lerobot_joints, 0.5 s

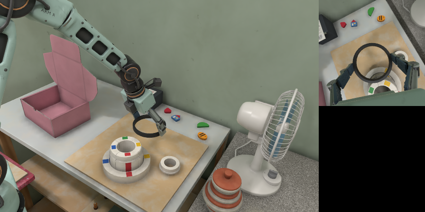R joints -25 23 -18 114 19 23 -15, 560 93 133, 37 7 -93, 16 -99 -1, 123. Torso joints 399. Camera 98 -525 711, 53 65 -54, 79 -61 5
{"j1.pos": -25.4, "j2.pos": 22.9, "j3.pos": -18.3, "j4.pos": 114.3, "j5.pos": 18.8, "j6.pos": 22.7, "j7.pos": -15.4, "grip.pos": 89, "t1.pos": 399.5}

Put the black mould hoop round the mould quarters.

{"j1.pos": -29.4, "j2.pos": 9.4, "j3.pos": -21.4, "j4.pos": 133.8, "j5.pos": 13.5, "j6.pos": 16.3, "j7.pos": -12.4, "grip.pos": 70, "t1.pos": 399.5}
